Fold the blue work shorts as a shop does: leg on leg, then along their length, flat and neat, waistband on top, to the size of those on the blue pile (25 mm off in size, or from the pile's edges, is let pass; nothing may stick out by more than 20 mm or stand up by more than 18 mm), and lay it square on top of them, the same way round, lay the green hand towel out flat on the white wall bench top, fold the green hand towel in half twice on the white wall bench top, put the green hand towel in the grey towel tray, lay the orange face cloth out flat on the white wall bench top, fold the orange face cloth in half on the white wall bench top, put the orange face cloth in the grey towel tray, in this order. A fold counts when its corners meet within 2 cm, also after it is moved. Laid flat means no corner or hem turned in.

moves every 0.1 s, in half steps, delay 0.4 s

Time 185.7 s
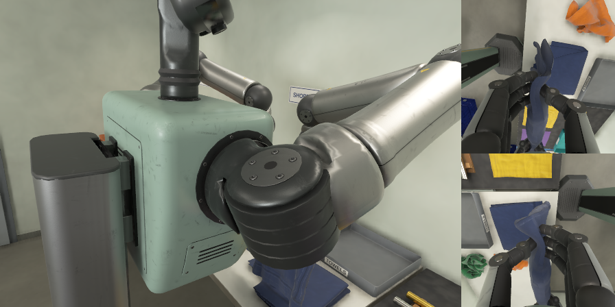C518 R551604422500600500421500439006t500490643i523510645m500513646r477510645e583504361 L523604458500600500579500561006t500509642i523490645m500485646r477489645e469507500

R499542497e500544500 L499540497e503542499
R499542496e502544501 L499542497e504544501
R499536496e500540500 L499538497e504540499
R499522497e499530497 L499522497e499530497
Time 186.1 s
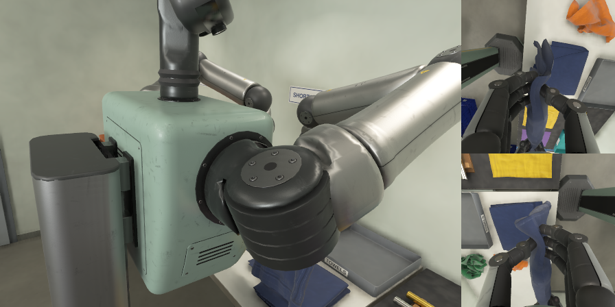C518 R551607422500600500421500439006t500490643i523510645m500513646r477511645e583508361 L523607458500600500579501561006t500509642i523490645m500485646r477489645e469510500

hold
hold
L499496496
hold
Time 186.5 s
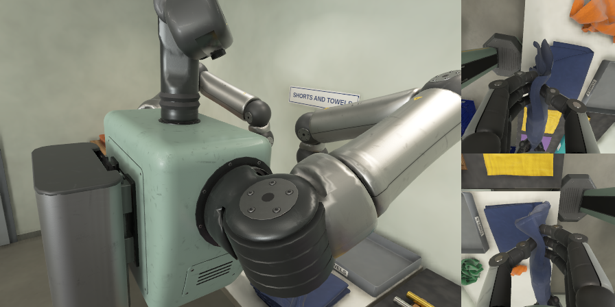C518 R551616422500600500421500439006t500490643i523510645m500513646r477511645e583516361 L523616458499600500579501561006t500509642i523490645m500485646r477489645e469518500

hold
hold
hold
hold
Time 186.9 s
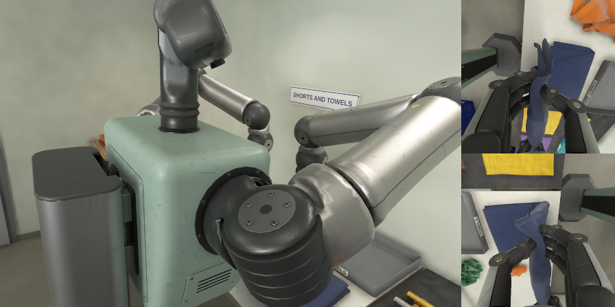C518 R551617422500600500421500439006t500490643i523510645m500513646r477510645e583517361 L523616458500600500579500561006t500509642i523490645m500485646r477489645e469519500

R499498496
hold
hold
hold
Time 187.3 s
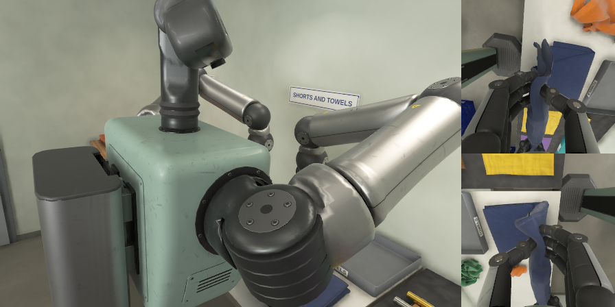C518 R551617422500600500421500439006t500490643i523510645m500513646r477510645e583517361 L523616458500600500579501561006t500509642i523490645m500485646r477489645e469519500

hold
hold
hold
hold
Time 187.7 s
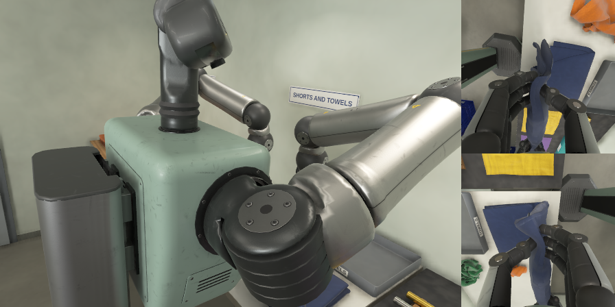C518 R551617422500600500421500439006t500490643i523510645m500513646r477510645e583517361 L523616458500600500579500561006t500509642i523490645m500485646r477489645e469519500

R499498496 L499498496 B500501500
R501498492 L501498492 B501502500
R502498488 L502498488 B501504500
R504498484 L504498484 B501507501
